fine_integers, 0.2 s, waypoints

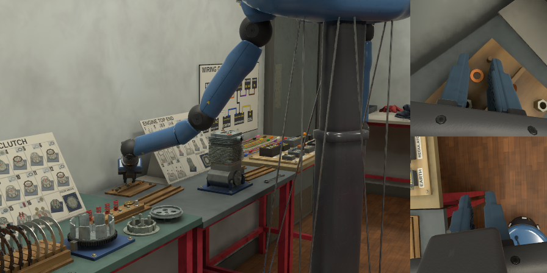R 365 -389 1028, 44 -26 -86, -74 -65 -18, 17. L 567 539 813, 70 -16 -70, -22 -98 0, 25. Base. Camera -1507 1096 1349, 90 -39 -17, -40 -92 0
36494,-38937,102829,26857,-12966,8242,1749,56748,53859,81346,28049,-3151,11747,2476,0,0,0

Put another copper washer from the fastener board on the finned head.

36453,-38954,102835,26856,-12968,8247,1749,56852,53823,80712,28064,-3162,11750,2476,-10,4,-1
